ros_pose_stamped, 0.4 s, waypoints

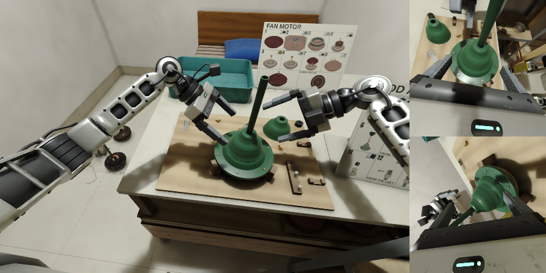R 496 -139 169, 3 81 -59, -24 -57 -79, 110. L 463 -3 173, -11 -76 -64, -99 15 0, 110. Base. Head 8 49. Camera 117 11 513, 65 10 -75, 15 -99 0
right_pose: {position: {x: 0.4964, y: -0.1392, z: 0.1686}, orientation: {x: -0.884, y: 0.115, z: 0.043, w: 0.450}}
right_gripper: {position: 0.1096}
left_pose: {position: {x: 0.4627, y: -0.0029, z: 0.1731}, orientation: {x: 0.593, y: -0.686, z: 0.274, w: 0.320}}
left_gripper: {position: 0.1100}
base: {forward: 0.0000, left: 0.0000, turn_left: 0.000}
head: {pan: 0.146, tilt: 0.851}

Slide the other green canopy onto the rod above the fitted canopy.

right_pose: {position: {x: 0.5429, y: -0.1640, z: 0.1410}, orientation: {x: -0.957, y: 0.062, z: -0.066, w: 0.274}}
right_gripper: {position: 0.1100}
left_pose: {position: {x: 0.4626, y: -0.0029, z: 0.1730}, orientation: {x: 0.594, y: -0.685, z: 0.274, w: 0.320}}
head: {pan: 0.144, tilt: 0.850}
